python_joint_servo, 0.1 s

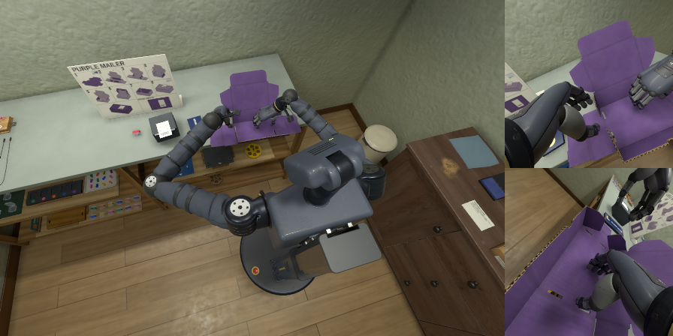R joints 52 16 -41 81 -112 83 134, 579 -28 818, 10 0 -100, 7 100 1, 62, tips 15 8 124, 21 86 125, 4 85 125, -12 86 122, -28 88 109. L joints 75 55 -71 113 60 -59 63, 573 157 925, 8 -34 -94, -99 6 -10, 42, tips 15 -18 124, 21 -75 126, 4 -75 125, -13 -76 122, -27 -78 109. Torso joints 589. Base. Camera -113 254 1810, 42 -14 -90, -27 -96 2
right.servo_j([0.910, 0.281, -0.709, 1.409, -1.955, 1.447, 2.340])
right.gripper.move(0.062)
right.move_thumb(0.015, 0.008, 0.124)
right.move_index(0.021, 0.086, 0.125)
right.move_middle(0.004, 0.085, 0.125)
right.move_ring(-0.012, 0.086, 0.122)
right.move_little(-0.028, 0.088, 0.109)
left.servo_j([1.313, 0.967, -1.244, 1.966, 1.042, -1.033, 1.095])
left.gripper.move(0.042)
left.move_thumb(0.015, -0.018, 0.124)
left.move_index(0.021, -0.075, 0.126)
left.move_middle(0.004, -0.075, 0.125)
left.move_ring(-0.013, -0.076, 0.122)
left.move_little(-0.027, -0.078, 0.109)
torso.move(0.589)
base.move(0.000, 0.000, 0.000)

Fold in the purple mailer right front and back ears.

right.servo_j([0.874, 0.235, -0.594, 1.406, -2.027, 1.569, 2.339])
right.gripper.move(0.048)
right.move_thumb(0.015, 0.016, 0.124)
right.move_index(0.021, 0.080, 0.125)
right.move_middle(0.004, 0.081, 0.125)
right.move_ring(-0.012, 0.080, 0.122)
right.move_little(-0.028, 0.081, 0.109)
left.servo_j([1.317, 0.961, -1.248, 1.942, 1.092, -1.003, 1.003])
left.gripper.move(0.058)
left.move_thumb(0.015, -0.009, 0.124)
left.move_index(0.021, -0.084, 0.126)
left.move_middle(0.004, -0.084, 0.125)
left.move_ring(-0.013, -0.085, 0.122)
left.move_little(-0.027, -0.086, 0.109)
